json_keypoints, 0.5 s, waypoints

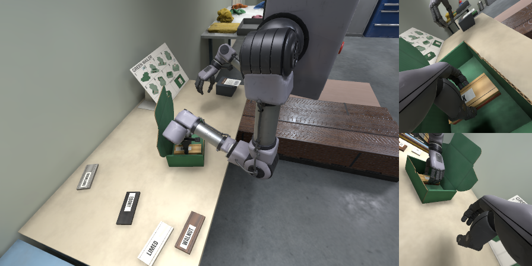R 450 -151 133, 9 15 -98, 49 85 17, 31, tips 14 24 124, 23 70 125, 5 70 125, -13 71 121, -33 70 110. L 357 179 31, 0 0 -100, -49 87 0, 51, tips 15 -12 124, 23 -78 126, 5 -78 126, -13 -77 121, -33 -71 109. Base. Camera -71 652 714, 43 -59 -68, -84 -53 -7
{"right": {"points": [439.0, -168.5, 251.1, 437.4, -172.7, 128.5, 462.4, -129.0, 137.3], "thumb": [14.5, 23.9, 124.3], "index": [22.5, 69.8, 125.4], "middle": [5.0, 70.2, 125.1], "ring": [-12.9, 70.6, 121.4], "little": [-33.0, 70.4, 109.6]}, "left": {"points": [356.5, 178.9, 151.1, 339.1, 209.6, 31.1, 374.0, 147.8, 31.2], "thumb": [14.9, -12.4, 124.4], "index": [23.3, -78.4, 125.5], "middle": [5.0, -78.4, 125.9], "ring": [-13.5, -77.1, 121.5], "little": [-33.1, -71.3, 109.5]}, "base": [0.0, 0.0, 0.000]}

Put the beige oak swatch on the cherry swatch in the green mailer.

{"right": {"points": [439.0, -168.5, 251.1, 437.5, -172.5, 128.6, 462.4, -129.1, 137.4], "thumb": [14.4, 24.0, 124.3], "index": [22.4, 69.9, 125.4], "middle": [5.0, 69.5, 125.1], "ring": [-13.2, 69.9, 121.3], "little": [-32.7, 69.9, 109.6]}, "left": {"points": [356.6, 179.0, 151.3, 338.0, 211.7, 31.2, 375.2, 145.7, 31.4], "thumb": [14.8, -9.2, 124.4], "index": [23.5, -80.7, 125.5], "middle": [5.0, -80.8, 126.0], "ring": [-13.5, -79.1, 121.5], "little": [-33.2, -73.4, 109.5]}, "base": [-0.1, 0.0, 0.000]}
